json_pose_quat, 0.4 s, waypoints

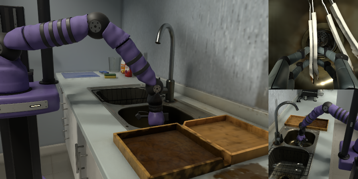R 287 573 694, 5 9 -99, -84 54 1, 12, tips 18 -14 146, 18 15 146, -18 17 146, -18 -16 147. Camera 1023 120 1132, -89 40 -23, 41 91 2
{"arm": {"position": [0.287, 0.573, 0.694], "rotation": [0.043, -0.478, 0.877, 0.029], "gripper": 0.012, "thumb": [0.018, -0.014, 0.146], "index": [0.018, 0.015, 0.146], "middle": [-0.018, 0.017, 0.146], "ring": [-0.018, -0.016, 0.147]}}

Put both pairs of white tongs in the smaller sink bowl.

{"arm": {"rotation": [0.043, -0.478, 0.877, 0.028], "gripper": 0.019, "thumb": [0.018, -0.019, 0.146], "index": [0.018, 0.019, 0.146], "middle": [-0.018, 0.021, 0.146], "ring": [-0.018, -0.021, 0.146]}}
